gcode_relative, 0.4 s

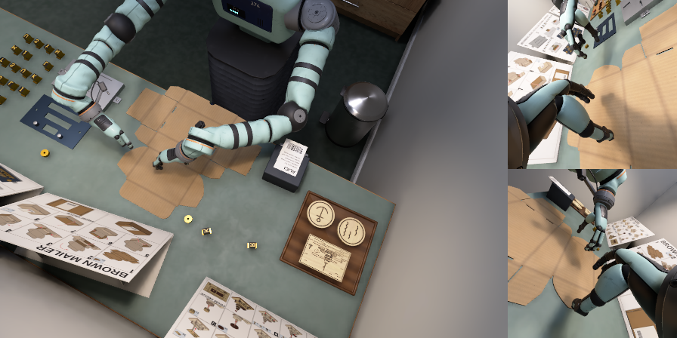R 664 -133 90, -2 19 -98, 28 94 17, 43, tips 13 0 102, 13 74 100, 5 37 63. L 648 31 66, 0 -1 -100, -57 82 -1, 66, tips 13 0 105, 18 -78 105, 3 -79 105. Base. Camera 888 358 1022, -34 -10 -93, -47 88 8

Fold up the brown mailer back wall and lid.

T1 G91 G1 X2.8 Y4.5 Z-42.7 A0.0 B0.0 C0.0 S32.4
T1 M100 (thumb) 0.2 5.1 -3.5
T1 M100 (index) 0.1 -4.0 -1.9
T2 G91 G1 X-0.2 Y-0.5 Z-40.8 A0.0 B0.0 C0.0 S42.0
T2 M100 (thumb) 1.1 -17.9 -1.1
T2 M100 (index) -0.1 10.2 0.0
T2 M100 (middle) 0.0 4.2 -0.9
